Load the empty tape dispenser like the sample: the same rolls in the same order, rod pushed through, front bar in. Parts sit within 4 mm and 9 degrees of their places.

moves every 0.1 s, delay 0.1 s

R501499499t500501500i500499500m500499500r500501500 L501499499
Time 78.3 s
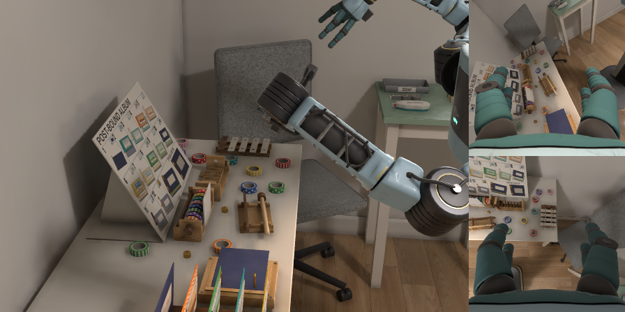C524 R568601687433572516512488599112t519434631i519566631m481566631r481434631e672596686 L532611545517548586583540461112t519566631i519434631m481434631r481566631e585620473

R499503498t500512500i500488500m500488500r500512500
R495508495
R487519490t500511500i500489500m500489500r500511500
R479530484t500510499i500490499m500490499r500510499
R472541479t500511500i500490500m500490500r500510500
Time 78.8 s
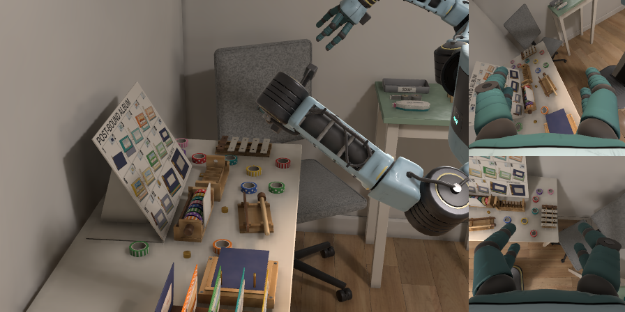C524 R566604685433572517512488599090t519447631i519554632m481554632r481446632e672596686 L532611545517548586583540461112t519566631i519434631m481434631r481566631e585620473

R467548475t500511500i500489500m500489500r500511500
R465551474t500511500i500489500m500489500r500511500
R466550474t500505500i500490500m500490500r500510500
R471543477t500504500i500496500m500496500r500504500
R478533482t500501500
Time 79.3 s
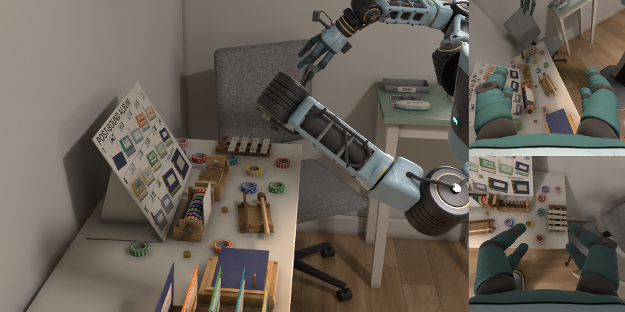C524 R552623677433573517512488599061t519461631i519539631m481539631r481461631e663594690 L531611545517549586583540461112t519566631i519434631m481434631r481566631e585620473

R486521488t500508499i500491499m500491499r500509499
R493511493t500501500i500498500m500498500r500502500
Rt500507499i500488498m500488498r500512498
Rt500497500i500502500m500502500r500498500
Rm500503500r500497500
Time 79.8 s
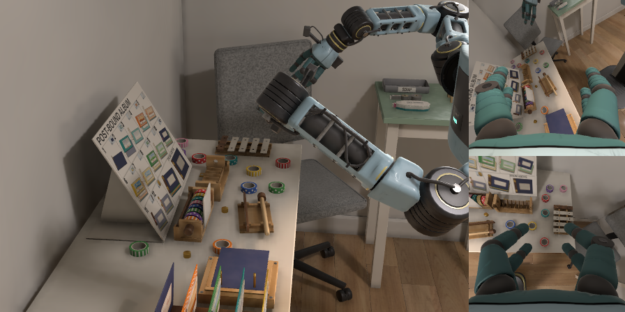C524 R547630673433572516512488599048t519467631i519532631m481532631r481468631e655595692 L531611545517548586583540461112t519566631i519434631m481434631r481566631e585620473

hold
hold
hold
R502498499
hold
hold
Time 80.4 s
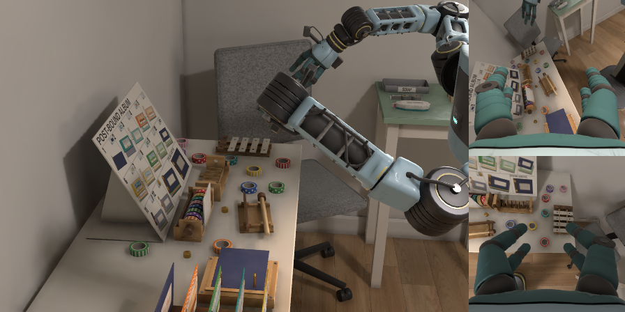C524 R547630673433572516512488599056t519463631i519536631m481536631r481464631e655595692 L531611545517548586583540461112t519566631i519434631m481434631r481566631e585620473

R502498499
hold
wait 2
B500501501
B503507505
B507519513
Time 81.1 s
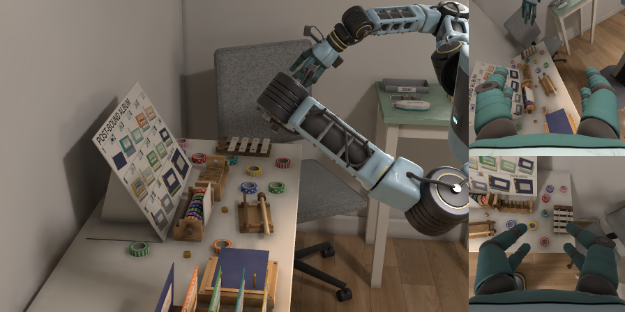C524 R547630672433572516511489599056t519463631i519536631m481536631r481464631e655595692 L532611545517549586583540461112t519566631i519434631m481434631r481566631e585620473

B512532522
R499498493 B516544530
L500501493 B520553536
B521559540
B522562542
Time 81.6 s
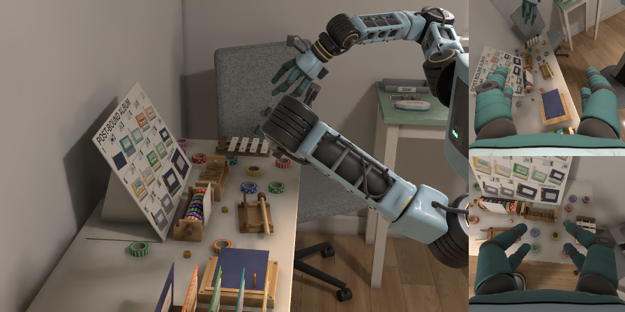C524 R531630640432572510502488599056t519463631i519536631m481536631r481464631e639595674 L528611512509548587586540469112t519566631i519434631m481434631r481566631e588620449

B522562542
B521560541
B519554537
B516545531
L502499502 B512534523
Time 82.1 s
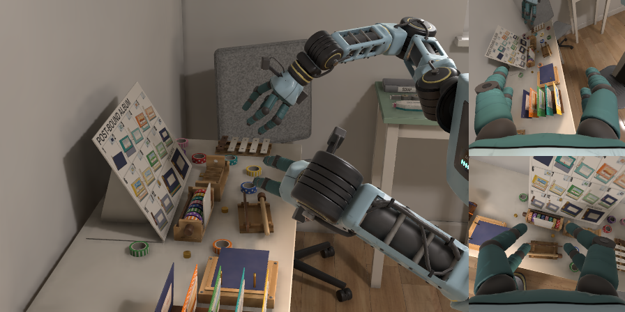C524 R513630590431572500488488599056t519463631i519536631m481536631r481464631e616595639 L528611463497548588590540482112t519566631i519434631m481434631r481566631e597620409

B508521515
hold
hold
hold
hold
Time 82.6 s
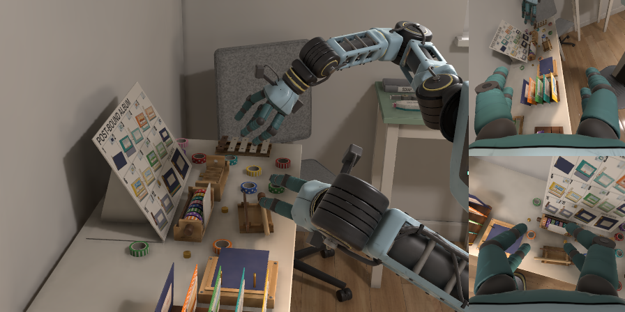C524 R510630579431572498484488598056t519463631i519536631m481536631r481464631e609595627 L530611452493549587590540485112t519566631i519434631m481434631r481566631e601620397

hold
hold
hold
hold
R501501501
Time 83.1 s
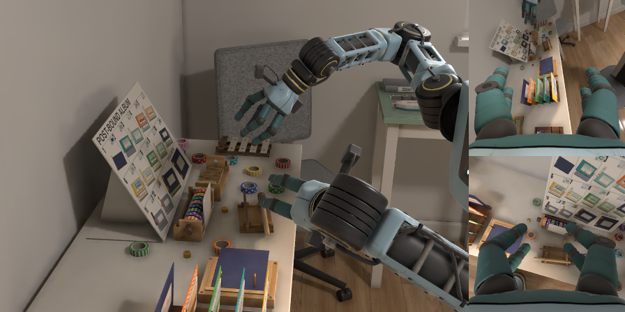C524 R510630578431572498484488598056t519463631i519536631m481536631r481464631e609595627 L530611451493548587590540485112t519566631i519434631m481434631r481566631e601620397

R499506498499504499500
R495514494498508497500
R490529490496516493500
R484543486494523490500
R480554483492529487500
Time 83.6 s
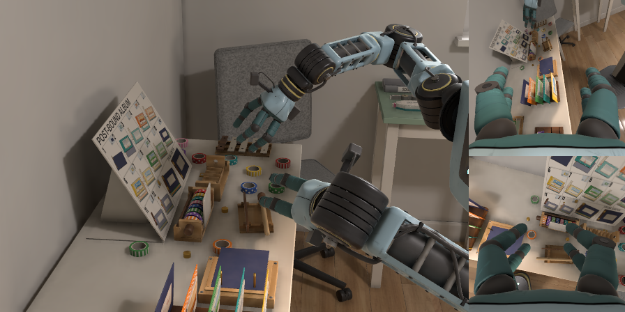C524 R508635577434575502494492599056t519463631i519536631m481536631r481464631e604597627 L530611451493548587590540485112t519566631i519434631m481434631r481566631e601620397

R479561481491533486500
R479564480491535485500
R479566480491536485500
R480566480492536485500
R481566481492535486500
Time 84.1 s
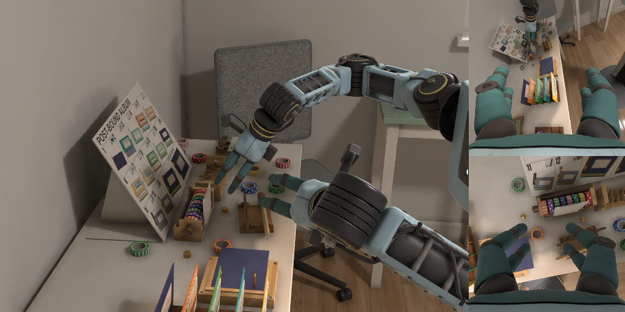C524 R499660571455588517537501593056t519463631i519536631m481536631r481464631e578612620 L530611452493549587591540485112t519566631i519434631m481434631r481566631e601620397

R484561483493530487500
R488554486494524490500
R492540490496516493500
R496526494498510497500e490510486
R499514498
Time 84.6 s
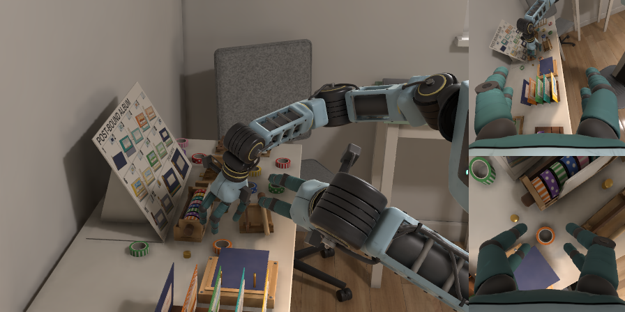C524 R494682565477595521567500574056t519463631i519536631m481536631r481464631e564626606 L530611451493549587591540485112t519566631i519434631m481434631r481566631e601620397

hold
hold
hold
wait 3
R500507501
R498515502
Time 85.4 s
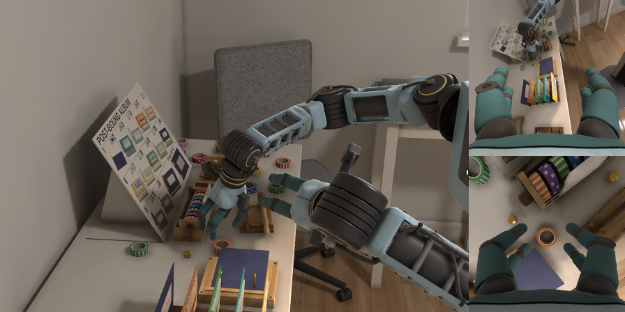C524 R494684565477595522569500572056t519463631i519536631m481536631r481464631e563627604 L530611451493548587590540485112t519566631i519434631m481434631r481566631e601620397

R497524503
R497528504
R498525503
R499520502
R500511501
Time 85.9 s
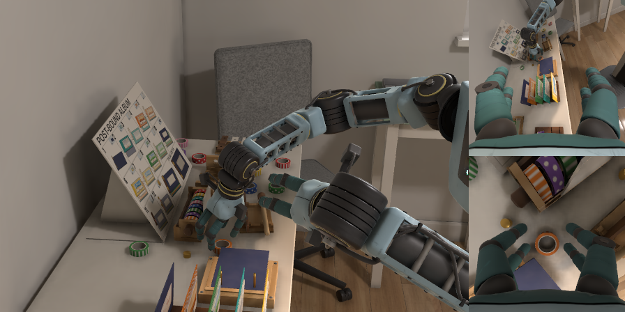C524 R492693566478595522569500572056t519463631i519536631m481536631r481464631e563630603 L530611451493548587590540485112t519566631i519434631m481434631r481566631e601620397

hold
hold
Rt500506500i500495500m500494500r500506500
Rt500511500m500490500r500510500
Rt500507500i500495500m500495500r500505500
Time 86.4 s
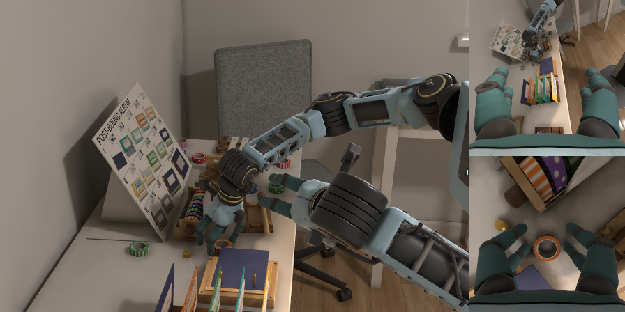C524 R492696566477595522569500572055t519464631i519535631m481536631r481464631e563631603 L530611451493548587590540485112t519566631i519434631m481434631r481566631e601620397

Rt500505500i500495500m500495500r500505500
Rt500502500i500495500m500496500r500504500
Rt500501500i500499500m500499500r500501500
Rt500505499i500492498m500490498r500510498
Rt500512497i500482495m500480495r500520495
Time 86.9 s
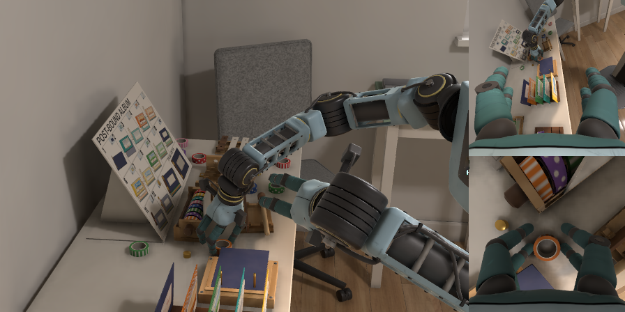C524 R492695566477595522569500572039t519473631i519529631m481529631r481470631e563631603 L530611451493548587590540485112t519566631i519434631m481434631r481566631e601620397

Rt500516495i500475492m500473491r500527491
Rt500496501i500503501m500498500r500503500
hold
Rm500498500r500503500
Rt500496501r500504500
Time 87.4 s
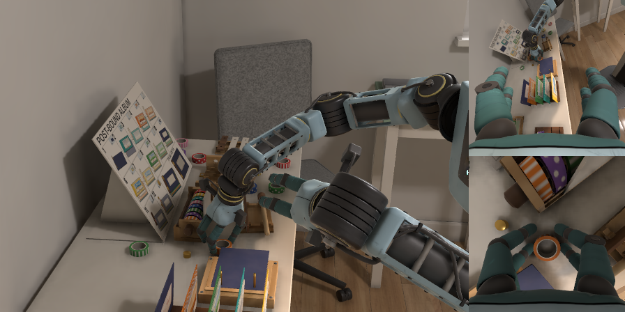C524 R492695566477595522569500572029t519476630i519521630m481529631r481471631e563631603 L530611451493548587590540485112t519566631i519434631m481434631r481566631e601620397

Rm500496500r500505500
Rm500495499
Rr500506499
Rm500494499
Rm500493499r500507499
hold
R501498500t500505500i500496500m500498499r500503499
R501495500m500499499r500502499
R503488501500497499500t500505500i500496500r500501499
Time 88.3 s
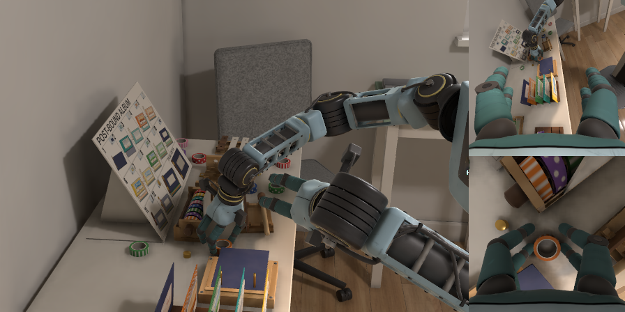C524 R492695566477595522569500572032t519476631i519524631m481529631r481471632e563631603 L530611451493548587590540485112t519566631i519434631m481434631r481566631e601620397

R505479503499493498500t500504500i500496500m500499500
R511472506499484496500t500504498i500493498m500490498r500510498
R518468509498474495500t500511495i500482493m500478494r500523493
R525467512498465494500t500518492i500472487m500466487r500534487
R531469513499458494500t500517492i500474486m500464484r500536484
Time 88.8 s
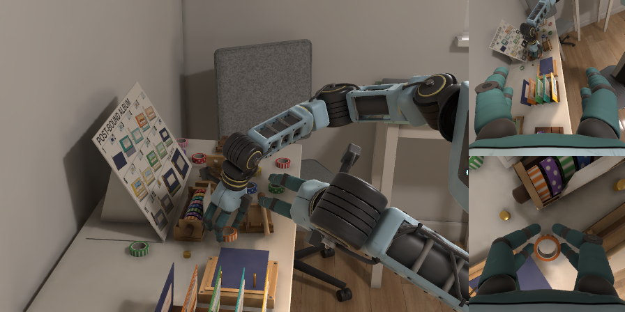C524 R495687568478596516555498584009t519486628i519511627m481528631r481473631e565627607 L530611451493548587590540485112t519566631i519434631m481434631r481566631e601620397

R535470513499455495500t500510496i500485492m500464485
R538473513500453497500t500502499i500496498m500473490r500527490
R540474514500452497500t500495502i500506502m500483495r500518495
R541476514501452498500t500489504i500515505m500493499r500507499
R542477515502452498500t500489504i500516505m500496499r500505499
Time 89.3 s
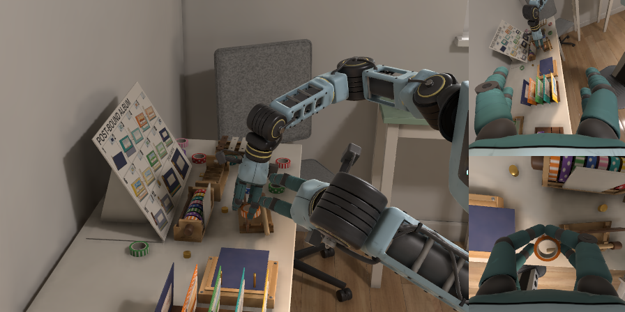C524 R509676573477597502497497600000t519489627i519505625m481528631r481473631e578614620 L530611452493548587590540485112t519566631i519434631m481434631r481566631e601620397

R543479515502452498500t500499501i500503501m500484496r500516496
R545482516503451498500t500511495i500485493m500472490r500528490
R546484516503451498500t500518492i500474487m500464485r500536484
R547487517504452497500i500479489
R547490518504452496500t500507497i500489494e541474502
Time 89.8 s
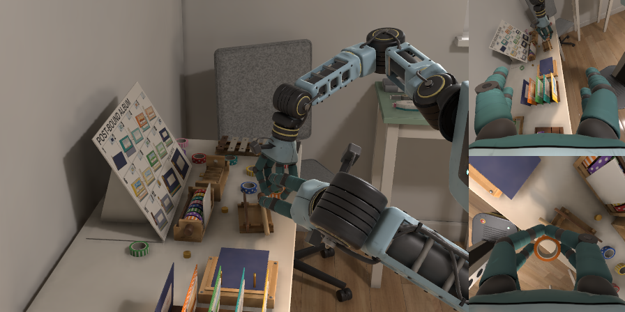C524 R526669579481598492436494577000t519492626i519503623m481528631r481473631e596598626 L530611452493548587590540485112t519566631i519434631m481434631r481566631e601620397

R546493520505453495500t500501500i500498499m500473491r500527490e537480500
R544494520504455493500t500494502i500507503m500483495r500517495
R539495517504461492500t500488504i500516506m500494499r500506499
R531496514503469492500t500489504i500517506m500496499r500504499
R521497509502479494500t500499500i500502501m500484496r500516496
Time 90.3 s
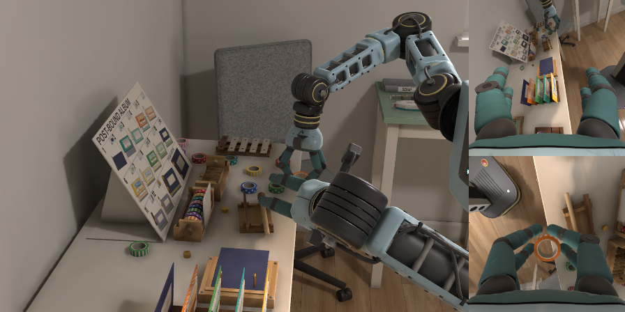C524 R543666586493599490404496528011t519484629i519511627m481529631r481472631e611589626 L530611452493548587590540485112t519566631i519434631m481434631r481566631e601620397

R512498505t500513495i500484492m500471490r500529489
R506499502501495498500t500519492i500474486m500464485r500536484
Rt500514494i500479489
Rt500506497i500489494r500535485
Rt500501500i500498500m500473491r500527491
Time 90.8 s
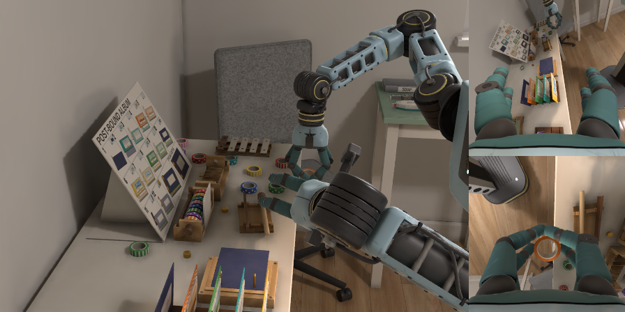C524 R547665588499600491401500514000t519492626i519503623m481528631r481473631e613588625 L530611452493548587590540485112t519566631i519434631m481434631r481566631e601620397

Rt500494502i500507503m500483495r500517495
Rt500488504i500516506m500493499r500507499 B502495500
Rt500488504i500517505m500496499r500505499 B504488500
Rt500499501i500502501m500484497r500516496 B508478500
Rt500512495i500484492m500471490r500529489 B511469500
Rt500519491i500474486m500464485r500536484 B514460501
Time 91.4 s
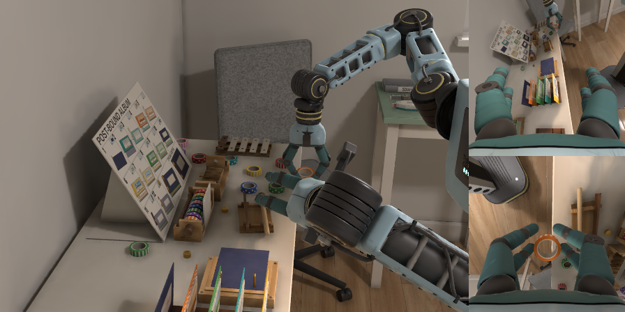C524 R544665591499600492401500514020t519481630i519517629m481529631r481473631e610588629 L528611454493548587590540485112t519566631i519434631m481434631r481566631e598620400

Rt500514493i500479489 B516453501
Rt500507497i500490495 B519447501
Rt500501500i500498500m500473490r500527490 B521442500
Rt500494503i500507504m500483495r500517495 B522438500
Rt500488504i500516506m500493498r500507498 B523435500
